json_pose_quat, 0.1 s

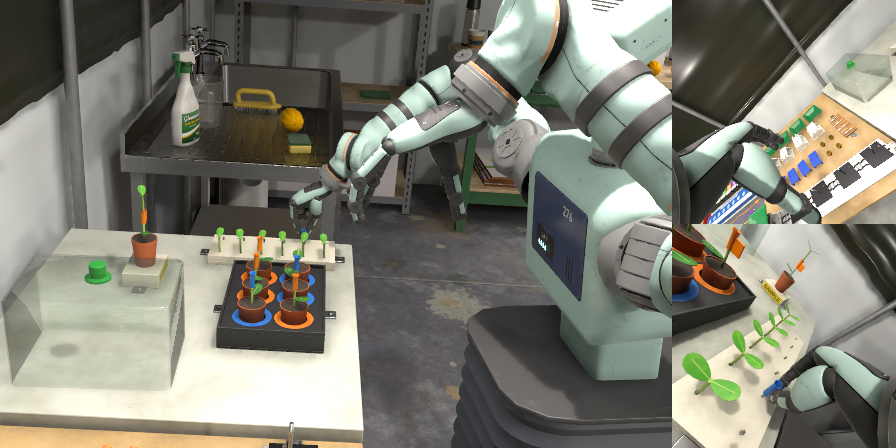R 419 -502 50, 0 0 -100, 99 -12 0, 0, tips 13 34 104, 14 46 105, 5 37 56. L 410 302 434, 0 0 -100, -100 0 0, 81, tips 13 10 103, 18 -89 104, 3 -90 105. Base. Camera 584 955 704, -14 -91 -40, -99 13 7
{"right": {"position": [0.419, -0.502, 0.050], "rotation": [0.001, -0.750, -0.662, 0.000], "gripper": 0.000, "thumb": [0.013, 0.034, 0.104], "index": [0.014, 0.046, 0.105], "middle": [0.005, 0.037, 0.056]}, "left": {"position": [0.410, 0.302, 0.434], "rotation": [0.002, 0.707, -0.707, -0.001], "gripper": 0.081, "thumb": [0.013, 0.010, 0.103], "index": [0.018, -0.089, 0.104], "middle": [0.003, -0.090, 0.105]}, "base": [0.000, 0.000, 0.000]}

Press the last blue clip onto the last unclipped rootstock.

{"right": {"position": [0.421, -0.494, 0.081], "rotation": [0.001, -0.749, -0.662, 0.001], "thumb": [0.013, 0.040, 0.102], "index": [0.015, 0.041, 0.103], "middle": [0.005, 0.037, 0.054]}}
